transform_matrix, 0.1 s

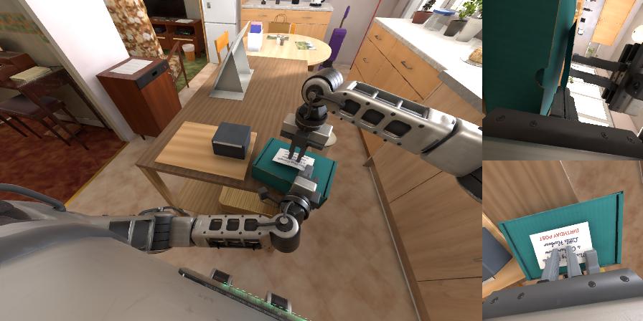R 467 -25 941, -1 0 -100, -21 -98 1, 14. L 437 -70 929, 97 -20 -12, 12 -2 99, 0. Base. Head 19 50. Camera 112 25 1307, 60 21 -77, 33 -95 0
right matrix: 0.979 -0.206 -0.007 0.467 -0.206 -0.979 -0.005 -0.025 -0.006 0.006 -1.000 0.941; gripper: 0.014
left matrix: 0.201 0.118 0.972 0.437 0.980 -0.022 -0.200 -0.070 -0.002 0.993 -0.120 0.929; gripper: 0.000
base: 0.000 0.000 0.000
head: 0.332 0.880

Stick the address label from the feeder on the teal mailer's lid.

right matrix: 0.979 -0.206 -0.002 0.467 -0.206 -0.979 -0.001 -0.025 -0.001 0.001 -1.000 0.924
left matrix: 0.201 0.119 0.972 0.437 0.980 -0.022 -0.200 -0.069 -0.002 0.993 -0.121 0.929
head: 0.333 0.880
